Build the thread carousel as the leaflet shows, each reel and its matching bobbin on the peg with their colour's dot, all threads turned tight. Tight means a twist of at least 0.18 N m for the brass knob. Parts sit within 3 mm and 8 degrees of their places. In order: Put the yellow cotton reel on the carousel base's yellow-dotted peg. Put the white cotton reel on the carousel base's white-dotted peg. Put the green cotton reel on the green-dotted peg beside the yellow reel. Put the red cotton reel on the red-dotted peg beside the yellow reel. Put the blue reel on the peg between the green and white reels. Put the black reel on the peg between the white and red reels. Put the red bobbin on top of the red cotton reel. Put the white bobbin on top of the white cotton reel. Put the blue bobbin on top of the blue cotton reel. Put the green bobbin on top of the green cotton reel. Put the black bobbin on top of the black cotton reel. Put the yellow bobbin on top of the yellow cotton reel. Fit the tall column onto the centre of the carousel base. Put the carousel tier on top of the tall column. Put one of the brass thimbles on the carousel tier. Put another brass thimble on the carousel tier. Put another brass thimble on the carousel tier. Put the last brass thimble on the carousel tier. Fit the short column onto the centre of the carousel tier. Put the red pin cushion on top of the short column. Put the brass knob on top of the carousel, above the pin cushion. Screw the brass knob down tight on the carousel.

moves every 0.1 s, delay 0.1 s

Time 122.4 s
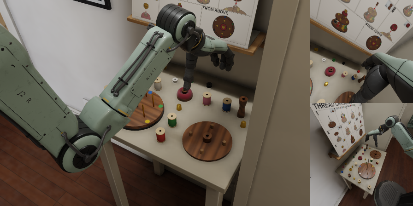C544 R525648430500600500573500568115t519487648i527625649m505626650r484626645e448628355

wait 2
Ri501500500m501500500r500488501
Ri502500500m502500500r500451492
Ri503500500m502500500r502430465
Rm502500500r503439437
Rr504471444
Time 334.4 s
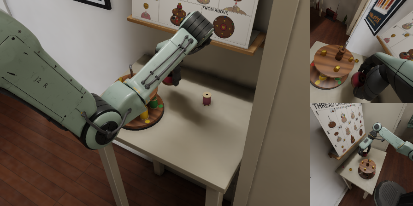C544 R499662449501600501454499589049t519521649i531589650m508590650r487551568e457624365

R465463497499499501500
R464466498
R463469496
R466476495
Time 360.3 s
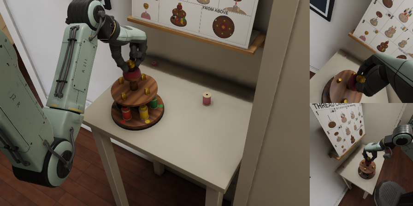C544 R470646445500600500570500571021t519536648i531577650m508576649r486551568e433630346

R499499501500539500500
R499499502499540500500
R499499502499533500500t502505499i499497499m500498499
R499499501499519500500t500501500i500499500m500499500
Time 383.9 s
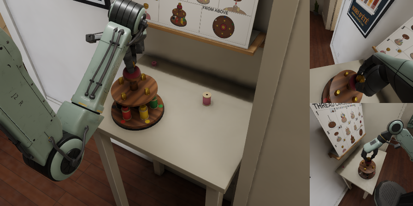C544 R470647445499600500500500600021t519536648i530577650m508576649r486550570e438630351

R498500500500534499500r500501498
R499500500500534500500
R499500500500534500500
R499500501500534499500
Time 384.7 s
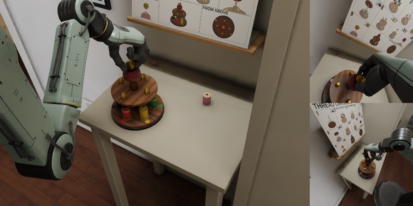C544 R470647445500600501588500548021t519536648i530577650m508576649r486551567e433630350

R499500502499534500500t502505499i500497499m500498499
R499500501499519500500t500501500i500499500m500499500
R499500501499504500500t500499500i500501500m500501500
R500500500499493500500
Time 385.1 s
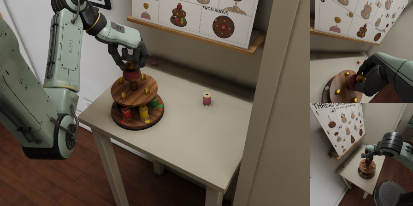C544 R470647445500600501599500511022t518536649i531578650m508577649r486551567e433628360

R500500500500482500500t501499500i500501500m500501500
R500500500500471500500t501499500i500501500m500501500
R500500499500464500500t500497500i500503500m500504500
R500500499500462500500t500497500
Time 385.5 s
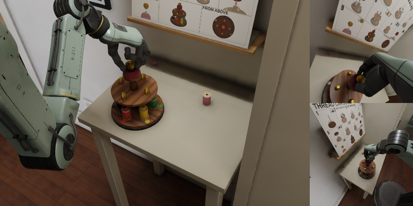C544 R470647445500600499590500543025t519534649i531579650m508579649r486551567e433629355

R500500499501463500500
R501500499501465500500t501498500r500499504
R501500500501466500500r500499506
R501500500501466500500m500500501r500499506
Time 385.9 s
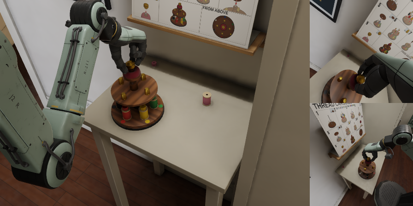C544 R470647445500600499553500585031t519531649i531582650m508582649r486551569e433630346

R501500500500466501500r500499507
R501500500500466501500r500499506
R501500500500465500500r500499505
R501500500500463500500
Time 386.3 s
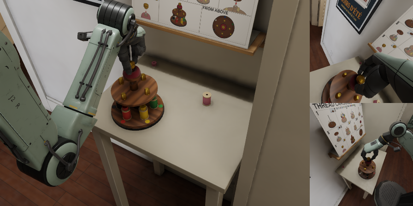C544 R470647445500600500503500600032t519531649i531582650m508582650r487549578e436630348

R501500500500462501500m500499500
R502500500499461501500t500504500i500496500m500496500
R502500500499461501500t500505500i500495500m500495500
R501500500499472501500i500495500m500495500
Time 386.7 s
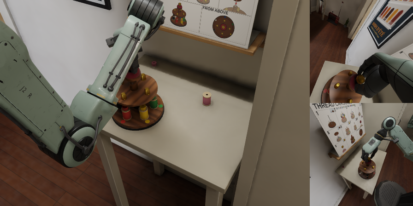C544 R470647445501600501446500584028t519532649i531580650m508580650r487549579e444628358

R500499500499488500500t500501500i500499500m500499500
Rt500503499i500499499m500499499
Rt501507498i499497499m500497498r500500497
Rt501510497i499496498m499496498
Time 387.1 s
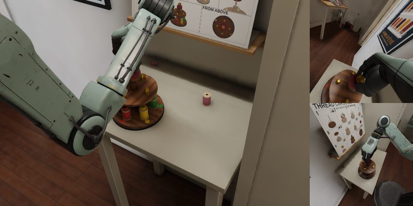C544 R470647445501600500432500573024t519534649i531577650m508578650r487549579e449626363

R500500500500511501500t501509498i499496499r500500496
R499500500500528501500i500496499m500495499r500500497
R499500500500538500500m500496499r500500497
R499500500500540499500r500500497
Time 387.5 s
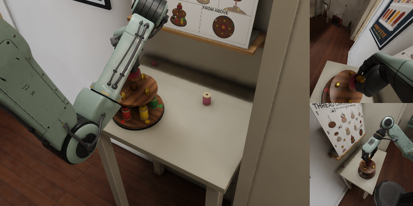C544 R470647445499600500455500589022t519535648i531576649m508577649r487549575e445628359

R499500500500539499500r500501497
R499500500501537500500
R499500500501535500500r500501497
R499500500500534499500
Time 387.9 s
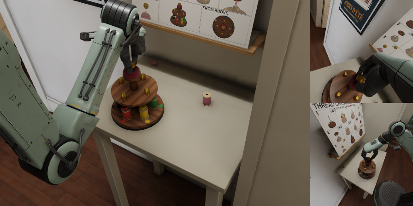C544 R470647445499600500512500599022t519536648i531576649m508577650r487550571e436630349

R499500500500534499500t502509498r500501497
R499500500500534499500
R499500501500534500500
R499500501500535500500
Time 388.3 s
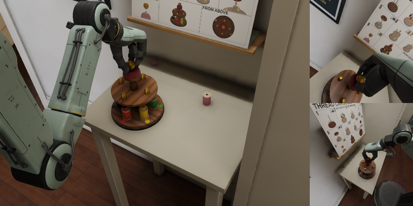C544 R470647445500600500560500580022t519536648i531576649m508577650r487551568e433630345

R499500501499536499500
R499500501499537500500
R499500501499539500500
R499500501499534500500t501505499i499498500m500497499
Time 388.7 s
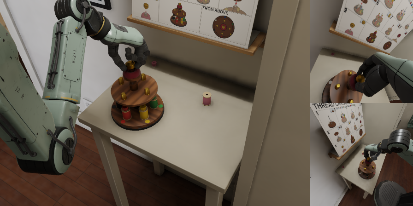C544 R470647445500600501593500536022t519536648i531576649m508577650r487551568e433630352

R499500501499520500500t500501500i500499500m500499500
R500500501499506500500t500499500i500501500m500501500
R500500500499494500500
R500500500500483500500t500499500i500502500m500501500
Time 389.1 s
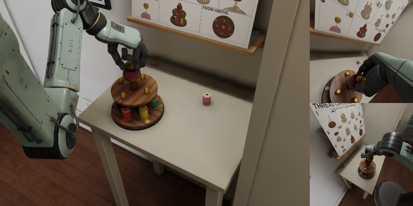C544 R470647445500600500599500513024t518535648i531577650m508578650r487551568e433628361

R500501499500472500500t500499500m500501500
R500500499500464500500t500497500i500503500m500503500
R500500498500462500500i500502500
R501500498500463500500r500499502
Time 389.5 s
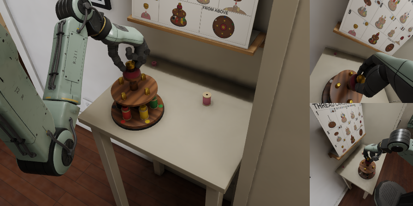C544 R469647445500600499584500555028t518533648i531580650m508581650r487551568e433630352

R501500499501464500500t501499500i500501500r500499506
R501500500501466500500t501499500i500501500r500499506
R501500500501466500500r500499507
R501500500501466501500i500501500r500499506
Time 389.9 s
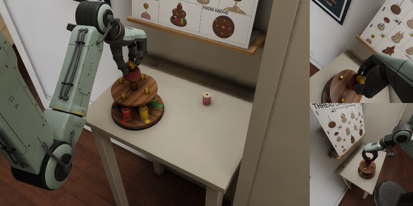C544 R470647445500600499543500590031t519531648i531581650m508582650r487550574e433630345

R501500500500466501500
R501500500500464500500
R501500500500463500500r500500501
R501500500500462501500
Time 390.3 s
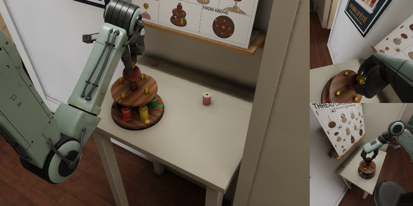C544 R470647445501600500490500600032t519531648i531582650m508582650r487549579e437630349

R501500500499461501500t500503500i500497500m500496500
R501500500499461500500t500504500i500496500m500495500
R501500501500470500500i500496500m500495500
R501499501499486501500t500504500i500496500m500496500
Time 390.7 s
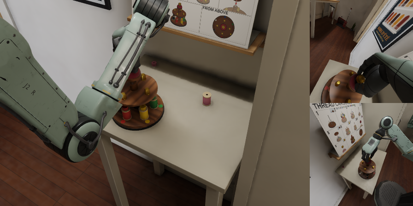C544 R470647445501600501437500578026t519534648i531579650m508578650r487549579e446627360

Rt500501500i500499500m500499500
Rt500502499m500498499
R500500499500500500500t501506498i499498499m500497498r500500497
hold
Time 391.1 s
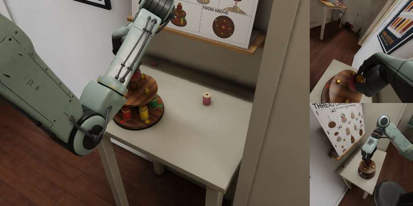C544 R470647445500600500432500573023t520535648i531578650m508577650r487549579e449626364

Ri499497499m500496499r500500496
R499500499500509500500t500505499r500500497
R499500499500526500500r500500497
R499500499500537500500r500500497
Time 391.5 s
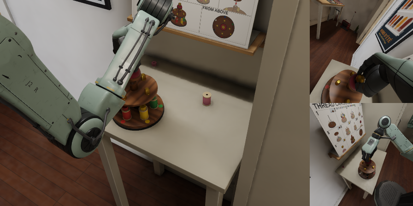C544 R470647445500600500441500581022t519536648i530577649m508576650r487549575e448627362

R499500499500540500500t501506499i500497500r500501497
R499500499500540500500t502507498i500496499m500495498r500501497
R499500500501538499500t502508498r500501497
R499500500501536499500r500501497
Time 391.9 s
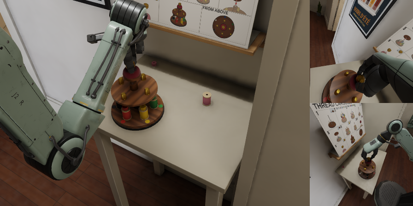C544 R470647445499600499497501600021t519536648i531577650m508576650r487550571e438629351

R499500499500535500500
R498500500500534500500r500501498
R498500500500534499500
R499499500500534499500
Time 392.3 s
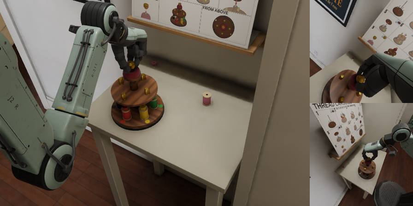C544 R470647445499600500548500588021t518536648i531577649m508576650r487551568e434630345

R499500501500534500500
R498500501500536500500
R499499501500537500500
R499500502499539500500
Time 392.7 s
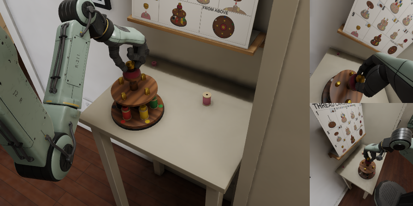C544 R470647445500600501586500550021t519537648i531577649m508576650r487551568e433630349

R499500502499536500500t502505500i499498500m500497499
R499499501499522499500t500501500i500499500m500499500
Rt501500500i500501500m500501500
R499500500500495500500t500499500
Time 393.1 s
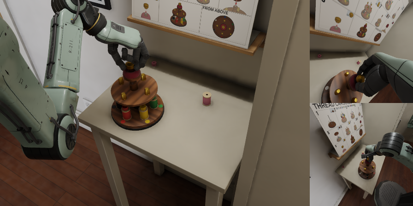C544 R470647445500600500599500511022t518536648i531577650m508577650r487551568e433628360

R499500500500484500500i500502500m500501500
R500500500500472500500t500499500m500501500
R500500500500464500500t500497500i500503500m500503500
R500500499500463500500i500501500
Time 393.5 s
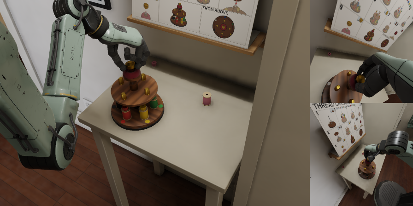C544 R469647445500600500591500541025t518535648i531579650m508579650r487551568e433629355

R501500499500463500500
R501500499501464501500t501499500i500501500m500502500r500498505
R501500499501466501500t501500501i499500501m500499500r500497512
R501500499501466500500t501504501i499496501m500495500
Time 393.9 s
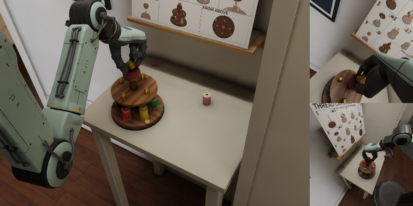C544 R470647445500600499555500583030t519532648i531581650m508581650r487550570e433630346

R501500500501466500500i500495500
R501500500501474500500t500502500i500497500m500498500
R501500500500488500500t500504499i500498499m500499499r500501500
Rt500508497i499497498m500498498r500501497
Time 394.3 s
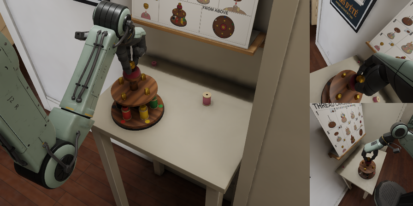C544 R470647445501600500515499599024t520534649i531577650m508578650r487548579e435630346

Rt501511497i499495498m500496498r500500496
Rt501510497m500497499r500500496
R500499500500508501500m500496499r500500497
R499499501500522501500r500500497
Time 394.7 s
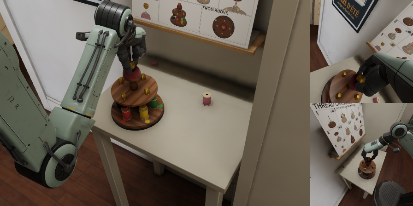C544 R470647445500600500516500599022t519536648i531577650m508577649r487549575e435630347

R499499501500531500500r500500497
R499499500500533499500r500501497
R499499500500533499500r500501497
R499499501500535500500
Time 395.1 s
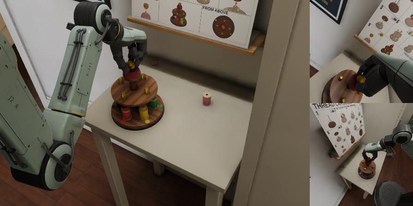C544 R470647445500600500558500581022t518536648i531577650m508577649r487549572e433630345

R500499501500536500500r500501497
R500499501500537500500
R499499501499539500500
R500499501499536500500t502506499i500498500m500497499
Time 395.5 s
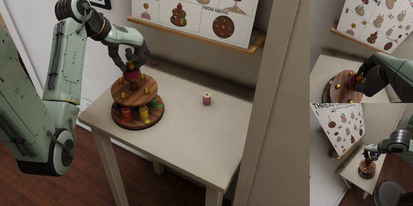C544 R470647445500600501593500538021t518536648i531576649m508578650r487550568e433630352

R500500500499523500500t500501500i500499500m500498499r500500501
Rt500499500i500501500m500499499
R500500498499495500500t500498500i500502500m500499499
R500500499499484500500i500502500m500500499
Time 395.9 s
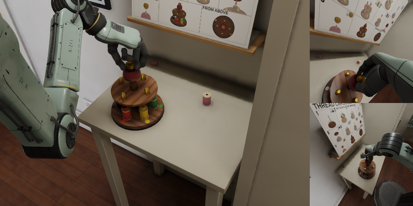C544 R469647445500600501599500512023t517536648i531576650m508579650r487550569e433628361

R500500499500473500500t500498500i500502500
R500500499500465500500t500497500i500504500m500503500
R500500499500462500500i500503500
R500499499501462500500t501498500r500499502
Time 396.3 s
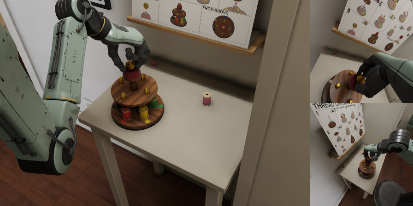C544 R469647445500600499585500553028t517533648i531580650m508581649r487551569e433630352

R501499499501464500500t501498500r500498506
R501500499501466500500t502499500i500501500r500499507
R501500500501466501500r500499507
R501500500501466501500i500500501r500500505
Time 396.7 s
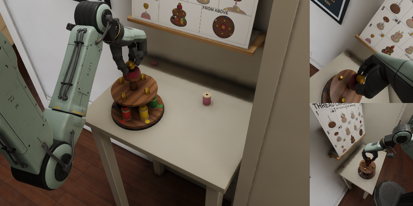C544 R470647445500600499545500589032t519531648i531581650m508582649r487549575e433630345

R501500500501465500500t501504500i500496500m500496500
R501500500500465500500i500495500r500500502
R501499500500475500500i500494500m500496501
Rt500503500m500496500
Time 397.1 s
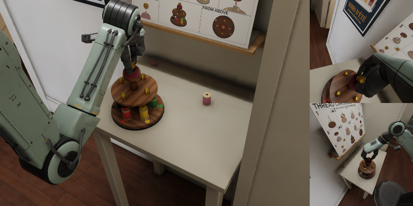C544 R470647445501600500495500600025t520534648i531578650m508579650r487549580e437630349

Ri499500500
Rt500501500i499498499m500499499r500500499
Rt500505499i499496499m500498499r500500497
R500501500500503500500t501510497i499492498m499495498r500500496
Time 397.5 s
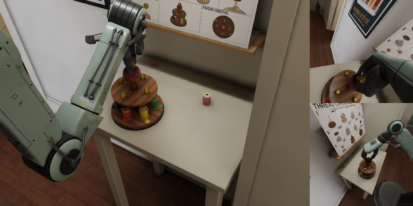C544 R470647445500600500491500600023t520535648i531578650m508577650r487549579e438630350

R500503500500508500500t502517495i499489497m499492497
R500503500500514500500r500500497
R500502500500519500500t503518495i498489497m500493497r500500497
R500502500500521500500t504521493i498488496m500491496r500500497
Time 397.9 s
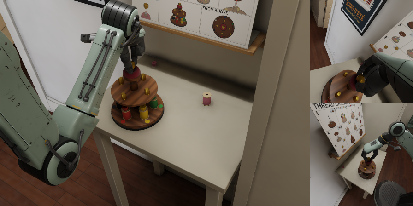C544 R470647445500600500507500600020t518537648i531576650m508575649r487549575e436630348

R500502500500522500500t505524492i498487496m500490496r500501497
R500502500500525500500t506524492r500501497
R500502500500529500500t507524492r500501497
R500502500500525500500t508524492i497488496r500501497
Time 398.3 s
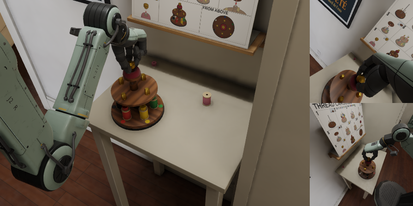C544 R470647445500600500541500591019t516537647i532575650m508576649r487550571e434630345

R500501500500516500500
R500501500499508500500t509524492m499489496r500501498
hold
R500501500500501500500
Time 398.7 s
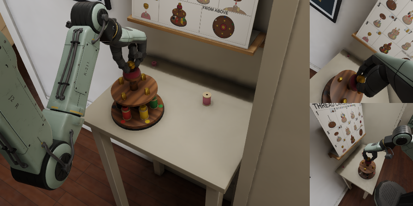C544 R470647445500600500559500581019t515537647i531574650m508576649r487551568e433630345

Rt511524492r500501499
R500501500500501500500
R500502500500509500500
R500502500499519500500
